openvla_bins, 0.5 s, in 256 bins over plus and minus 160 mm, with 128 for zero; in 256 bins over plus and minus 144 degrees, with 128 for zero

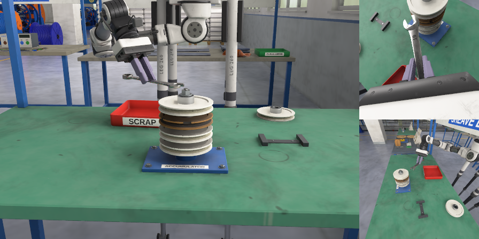R -91 -118 979, 44 89 -13, -68 23 -70, 19. Base. Camera 358, -1 -95 -30

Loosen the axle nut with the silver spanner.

114 133 79 128 132 129 0 128 128 128
